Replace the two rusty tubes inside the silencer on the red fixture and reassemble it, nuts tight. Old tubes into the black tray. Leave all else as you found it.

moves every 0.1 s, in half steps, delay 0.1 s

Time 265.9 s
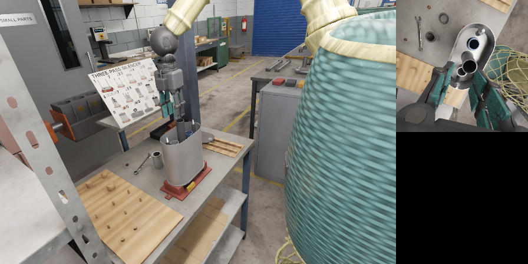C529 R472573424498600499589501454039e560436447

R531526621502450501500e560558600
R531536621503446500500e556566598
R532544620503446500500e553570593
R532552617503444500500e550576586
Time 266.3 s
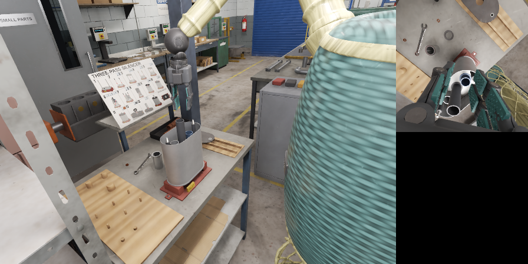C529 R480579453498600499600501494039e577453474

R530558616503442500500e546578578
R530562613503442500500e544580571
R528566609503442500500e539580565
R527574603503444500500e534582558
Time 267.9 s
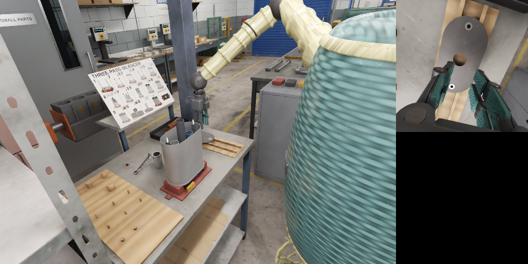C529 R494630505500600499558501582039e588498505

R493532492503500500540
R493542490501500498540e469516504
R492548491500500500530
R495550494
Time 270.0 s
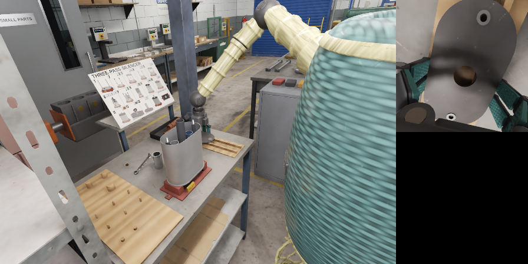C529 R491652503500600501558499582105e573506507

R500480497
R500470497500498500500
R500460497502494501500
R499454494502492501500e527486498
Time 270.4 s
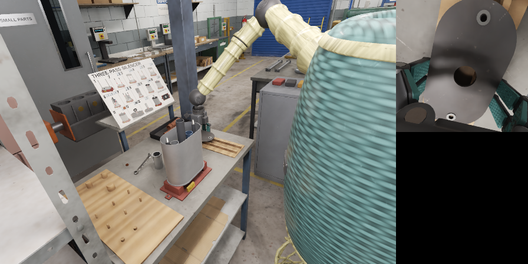C529 R491648503500600500557500582105e576503506

R498448493500490500500
R498444489500486500500
R498440483500482500500
R496438479500480500500e525480494
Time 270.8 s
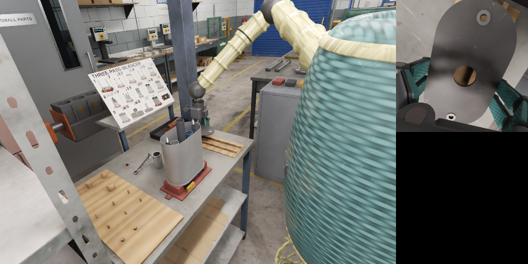C529 R491638502500600500550500587105e580500506

R495436476500478500500e525482494
R496438472500476500500e523480492
R494438468500476500500e519478492
R494440465500474500500e514478491
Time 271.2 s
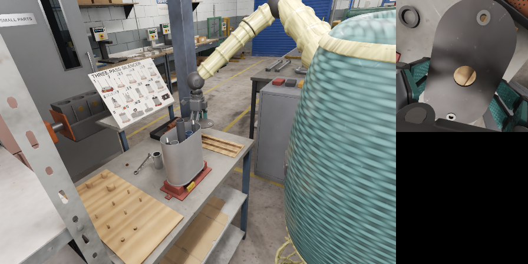C529 R490624496500600500532500595105e587494504

R492442464500474500500e512480491
R493444462500474500500e512482491
R493446462500474500500e507484490
R493448462500474500500e507484490
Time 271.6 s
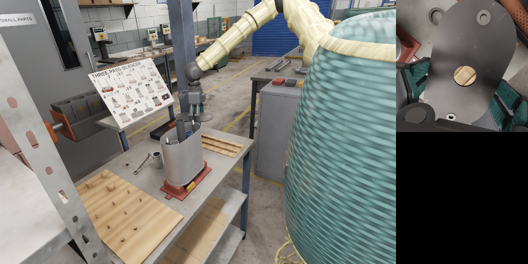C529 R489613489500600500515500599105e589491502

R495452461500474500500e504484491
R493452460500474500500e503484492
R493454457500474500500
R491456456500474500500
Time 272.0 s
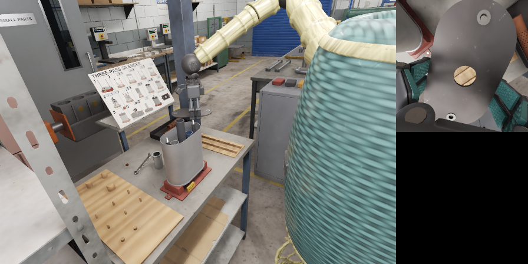C529 R487602480500600501492499600105e590486500

R493456457500474500500
R491456456499472502500
R492458454499472502500e498492493
R493460452500474500500e495490494
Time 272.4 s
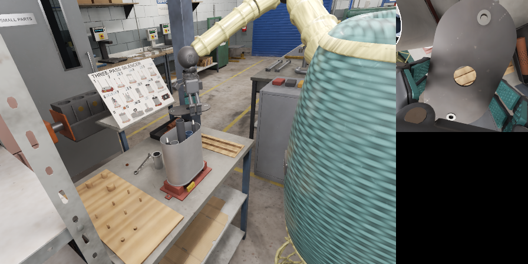C529 R485593471500600501471499596105e589482498

R492462451498474499500
R490464450498474499500
R490466447500474500500
R491466446499474502500e486486489
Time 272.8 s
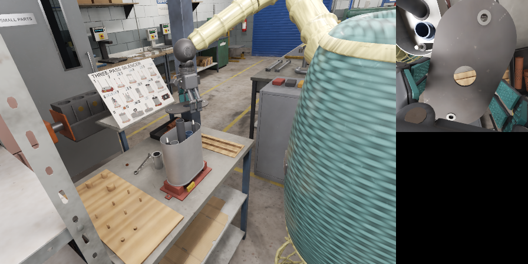C529 R484586461500600501454500589105e587479496

R491466443499474502500e484488491
R490470440499476502500e478484489
R489474439499476502500e474482485
R490478437498476499500e472482484
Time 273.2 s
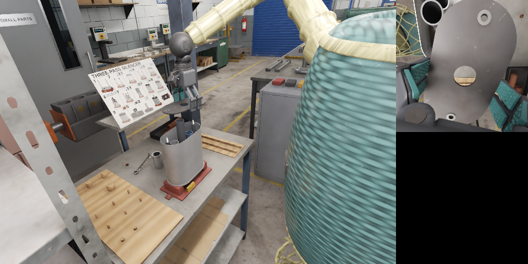C529 R481579447500600501435499576105e581474492

R490482437498478499500e468484483
R489488442499482502500
R491496446499484502500
R493506452497486500500
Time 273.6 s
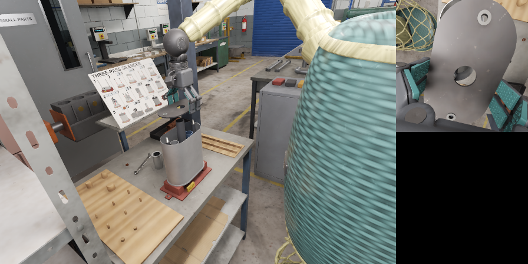C529 R479577434500600501424499565105e572469488

R493512462497488500500
R495516476499492502500
R498518489500494500500
R499514494e490510507
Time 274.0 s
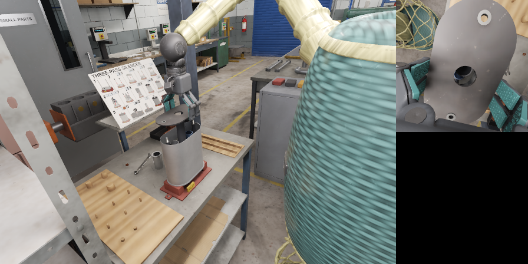C529 R478580427500600501419500558105e566468486

R500508497499498502500e497510508
hold
R501498498
hold
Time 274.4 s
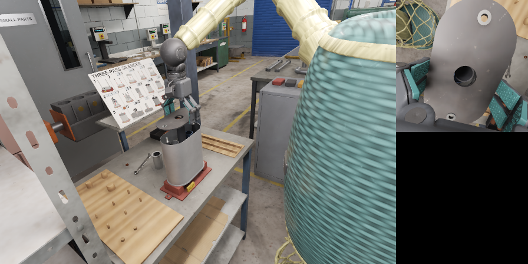C529 R478583427500600500418500557105e566470486

hold
hold
hold
R501498498
R501500498
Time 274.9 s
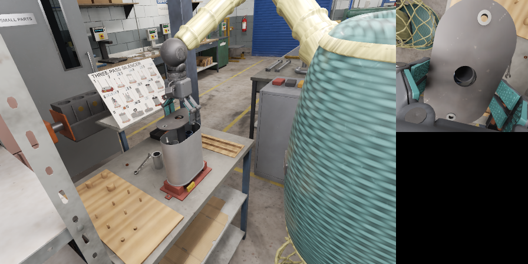C529 R478583427500600500418500557105e565470486

R501502498
R501504498500502500500
R501504498
R498504499
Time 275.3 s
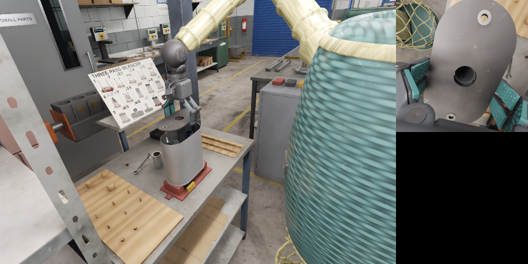C529 R478584427500600501418500558105e565470486

R498504499
R501504498
R501504498
R501504498
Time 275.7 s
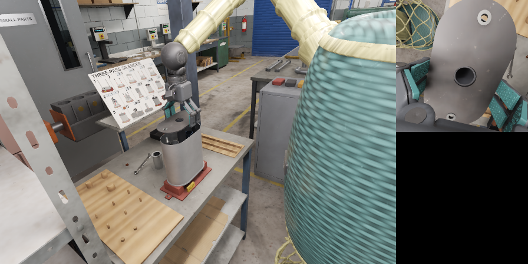C529 R478586427500600501418500558105e564470486

R501504498
R501506498
R498508499
R498508499
